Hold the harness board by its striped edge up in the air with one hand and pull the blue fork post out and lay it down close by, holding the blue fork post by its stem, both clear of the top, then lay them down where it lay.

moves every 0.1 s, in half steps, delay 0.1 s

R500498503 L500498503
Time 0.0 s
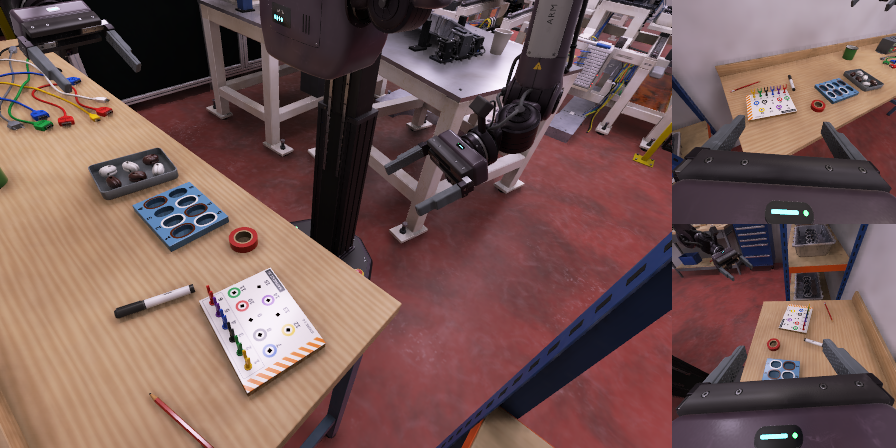C544 R411566397571553454445501417110e377531507 L538590367415545471469504595110e582487406

R500504503 L500504503
R500518503e500518497 L500518503e501520498
R500534503e500536497 L500534503e500536500
R500546503e500546497 L499544502e501546498
R500548503e500544497 L499546502e504548495
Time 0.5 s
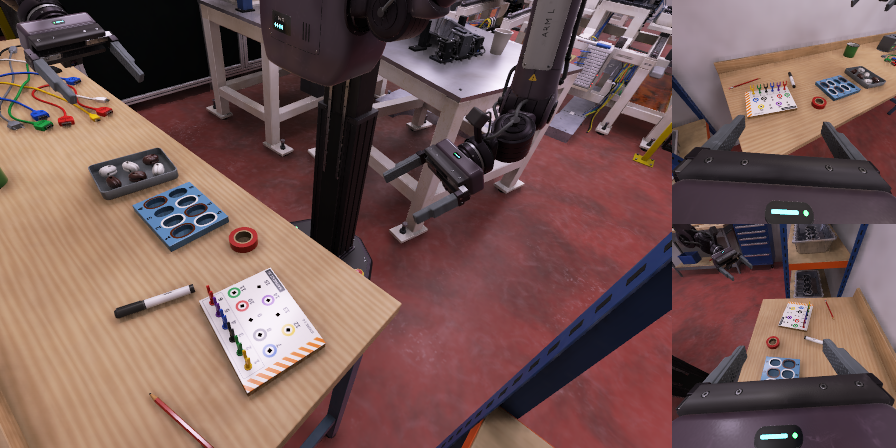C544 R411573397571553454445501417110e377537507 L538598367415545471469504595110e583494405

R500544503e500542497 L500542503e501544496
R501532506e500538497 L502534504e496536502
R501518506e500530497 L502520504e494524508
hold
hold
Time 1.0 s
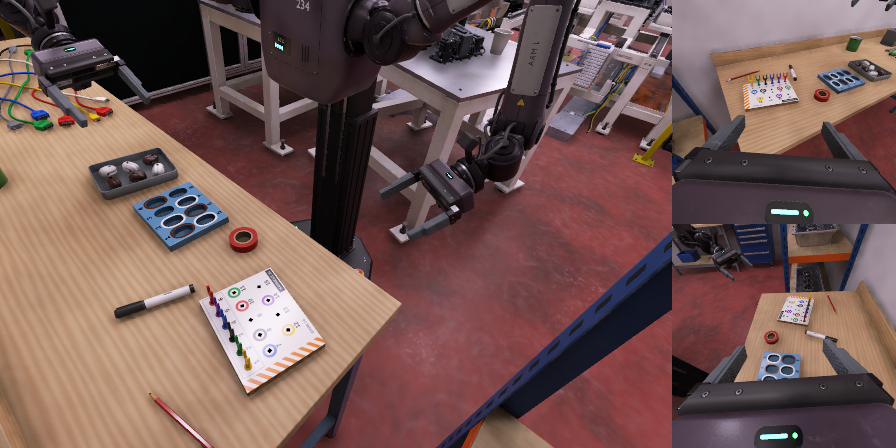C544 R411581397571553454445502417110e377546507 L538605367415545471469504595110e582502406

hold
hold
hold
L489502494507490501483
L479508485517480504469
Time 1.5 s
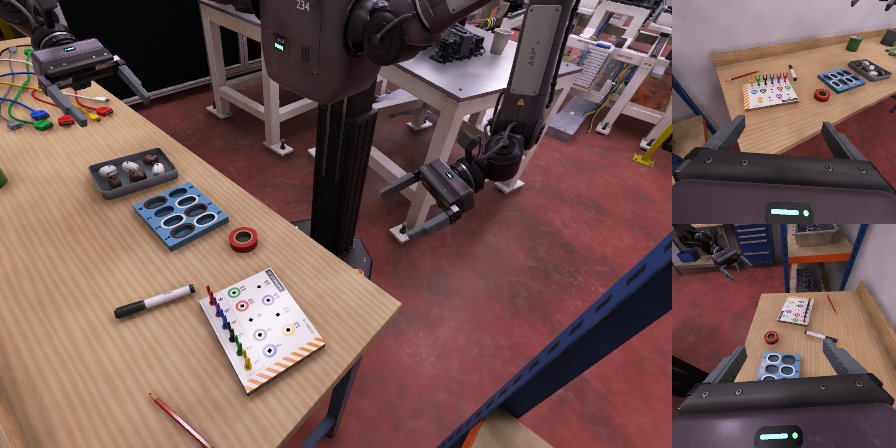C544 R411581397571553454445501417110e377546507 L538606367416545470468503595110e582502406

L468514476526470506500
L460518470532460508460
L456518466536456509473
L457520464538454508474
L458520465538454508500
